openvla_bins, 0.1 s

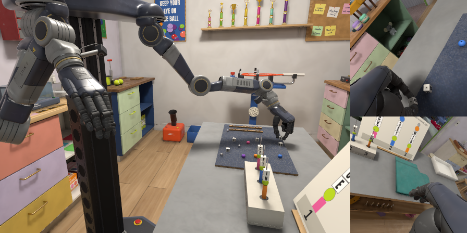R -185 21 527, 2 96 28, 75 17 -64, 96, tips 15 -12 123, 21 106 124, 4 106 125, -13 107 122, -28 104 102. L 480 90 1014, 2 96 27, -71 -18 68, 4, tips 15 -32 124, 16 -58 126, 6 -44 73, -10 -41 64, -22 -39 58. Base. Camera 412, -2 -96 -28

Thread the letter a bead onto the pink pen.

128 128 128 128 128 128 255 128 128 128 128 128 128 128 128 128 128 128 128 128 128 128 125 116 120 127 123 128 2 128 128 128 128 128 128 128 128 128 128 128 128 128 128 128 128 128 128
